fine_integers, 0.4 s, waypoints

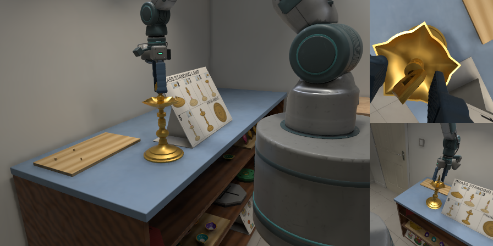R 584 -7 248, 0 1 -100, 82 -57 -1, 54. Base. Camera -176 711 439, 64 -71 -30, -75 -66 -3
58433,-652,24806,-27765,-14520,-80,5390,0,0,0

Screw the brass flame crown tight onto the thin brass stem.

58808,1706,24942,-18466,-25429,-80,5390,-1,10,-1
